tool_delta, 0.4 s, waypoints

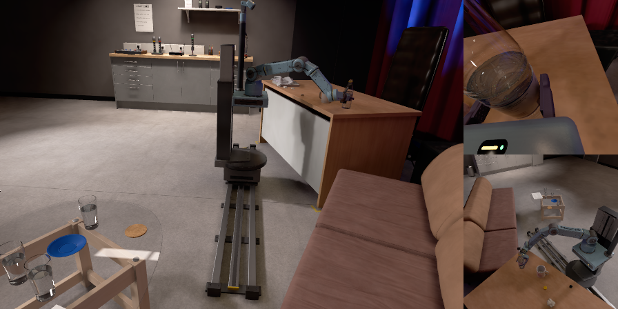R 908 427 2222, 89 17 43, 44 1 -90, 72. Base. Camera 1290, 1 38 93, 100 -3 0

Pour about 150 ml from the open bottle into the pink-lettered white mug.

R500496502
